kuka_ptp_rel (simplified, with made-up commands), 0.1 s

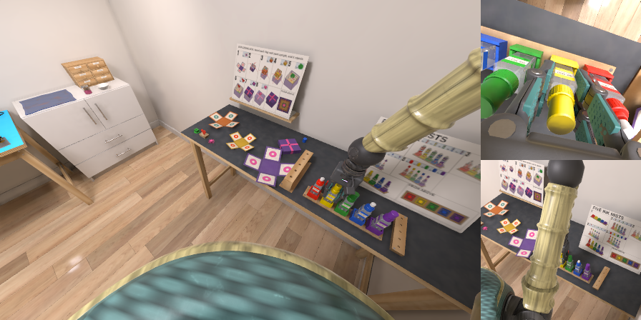R joints 150 11 -1 133 -29 -18 48, 536 -271 72, 1 0 -100, 45 89 0, 29. Torso joints 595. Camera 127 17 624, 67 14 -73, 21 -98 0

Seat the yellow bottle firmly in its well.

PTP_REL {A1 0.74, A2 0.08, A3 0.09, A4 0.14, A5 0.17, A6 -0.58, A7 -0.11}
GRIP(0.5)
